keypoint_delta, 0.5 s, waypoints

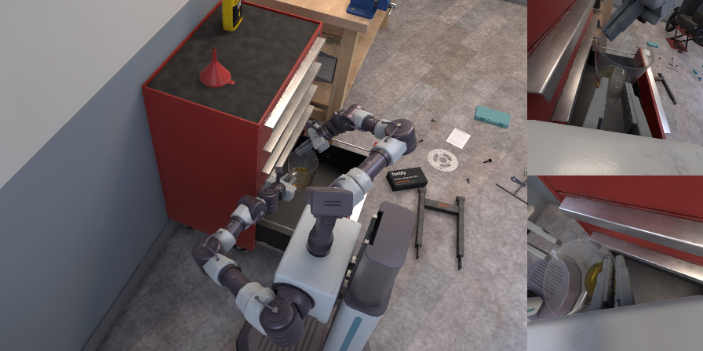R 193 1428 1277, -73 67 -17, -21 2 98, 5. L 169 1433 1155, 44 40 81, 88 1 -48, 23. Camera 2093, 3 78 63, 100 -4 0

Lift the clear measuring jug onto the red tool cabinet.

R501436498497499510500499500 L500438500480499510520500488
